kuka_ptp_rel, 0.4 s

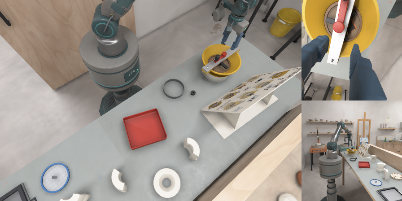R joints -33 36 85 0 59 -41, 549 338 199, 0 0 -100, -96 27 0, 48. Torso joints 258. Base. Camera 640 -478 928, -26 36 -90, 82 58 0

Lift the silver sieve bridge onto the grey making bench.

PTP_REL {A1 2.99, A2 1.79, A3 4.40, A4 0.36, A5 -6.32, A6 -1.83}
